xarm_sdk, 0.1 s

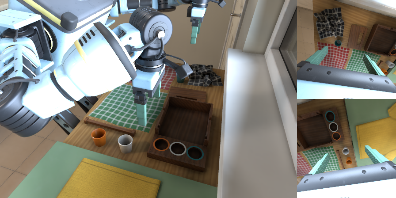R 525 -318 258, 0 0 -100, 0 -100 0, 110. L 573 168 278, 0 0 -100, 0 -100 0, 110. Base. Camera 653 -706 605, -25 74 -62, 95 32 0
right.set_servo_cartesian([525.0, -318.0, 258.1, -180.0, 0.3, 0.0])
right.set_gripper_position(850)
left.set_servo_cartesian([573.4, 168.0, 278.3, -179.9, 0.1, 0.1])
left.set_gripper_position(850)
base.move(0.0, 0.0, 0.0)

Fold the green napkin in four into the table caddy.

right.set_servo_cartesian([522.4, -316.9, 260.1, -180.1, 0.1, 0.0])
left.set_servo_cartesian([570.8, 169.2, 279.9, -180.0, -0.1, 0.1])
base.move(0.5, -0.1, 0.0)
